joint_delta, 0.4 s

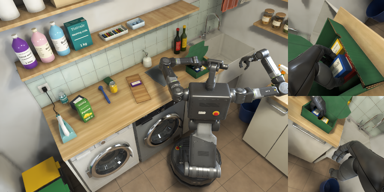R joints 81 78 -45 110 101 -84 -1, 413 -344 203, 0 0 -100, 81 58 1, 25, tips 15 27 125, 24 67 125, 6 67 125, -10 40 66, -22 39 60. L joints 104 24 -106 92 62 -50 26, 584 32 43, 29 24 -93, -65 76 0, 47, tips 14 -14 124, 21 -76 125, 5 -76 125, -13 -77 122, -27 -73 109. Torso joints 264. Base. Camera -1114 263 1401, 69 13 -72, 12 -99 -8

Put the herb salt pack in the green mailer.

R500500500500500499500501t500500500i500500500m500500500r500500500l500500500 L498501499500500501499506t500503500i500497500m500496500r500496500l500497500 B500500500
